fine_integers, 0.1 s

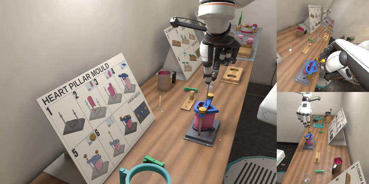R 321 399 228, 0 -5 -100, 22 -97 5, 5, tips 21 53 176, 34 77 178, 8 80 177, -14 61 79, -31 60 72. Base. Camera 25 1139 560, 56 -69 -46, -77 -63 0
32112,39859,22765,30696,3354,-32,452,2120,5260,17618,3386,7700,17798,828,7984,17747,-1423,6123,7915,-3122,5957,7194,0,0,0

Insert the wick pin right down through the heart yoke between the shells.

32124,39842,21786,30687,3350,-42,0,2110,6022,17396,3291,7388,17683,826,7493,17546,-1445,6166,7884,-3046,5917,7241,13,-11,-1
